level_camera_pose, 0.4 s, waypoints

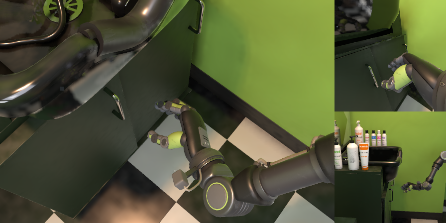R -17 654 256, -78 54 32, 29 -15 95, 44, tips 16 20 113, 25 80 114, 6 81 114, -11 81 111, -27 78 98. Camera 1259, 0 92 39, 100 0 0
R496664314422554532529485595044t500500500i500500500m500500500r500500500l500500500

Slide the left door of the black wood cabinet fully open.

R486673316421534550554500584044m500501500l500503499
